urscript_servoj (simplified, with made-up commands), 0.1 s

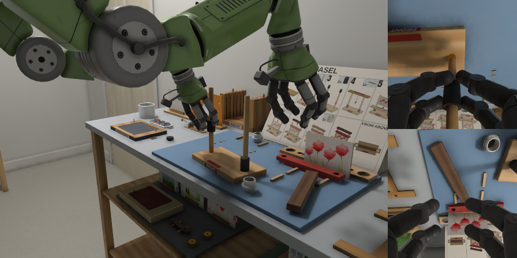R joints 2 -31 69 74 37 -113 -53, 507 -216 212, 34 -2 -94, 4 100 0, 30, tips 18 -23 146, 18 23 147, -18 23 146, -18 -23 146. L joints -12 -25 52 73 25 -89 -63, 522 106 122, 41 -8 -91, 20 98 1, 2, tips 19 11 144, 18 -7 142, -18 -17 146, -18 17 146. Torso joints 794. Base. Camera -61 -593 381, 58 76 -29, 79 -62 -2
right: servoj([0.0395, -0.5486, 1.2118, 1.2980, 0.6405, -1.9680, -0.9251])
right: rq_move(195)
right: set_thumb([0.018, -0.023, 0.146])
right: set_index([0.018, 0.023, 0.147])
right: set_middle([-0.018, 0.023, 0.146])
right: set_ring([-0.018, -0.023, 0.146])
left: servoj([-0.2131, -0.4343, 0.9052, 1.2724, 0.4451, -1.5590, -1.1066])
left: rq_move(252)
left: set_thumb([0.019, 0.011, 0.144])
left: set_index([0.018, -0.007, 0.142])
left: set_middle([-0.018, -0.017, 0.146])
left: set_ring([-0.018, 0.017, 0.146])
set_torso([0.794])
set_base([0.000, 0.000, 0.0000])

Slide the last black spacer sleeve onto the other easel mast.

right: rq_move(194)
right: set_thumb([0.019, -0.023, 0.147])
left: servoj([-0.2119, -0.3974, 0.8119, 1.2190, 0.3895, -1.4137, -1.1610])
left: rq_move(255)
left: set_thumb([0.019, 0.010, 0.144])
left: set_index([0.018, -0.005, 0.142])
left: set_middle([-0.018, -0.005, 0.142])
left: set_ring([-0.018, 0.005, 0.142])
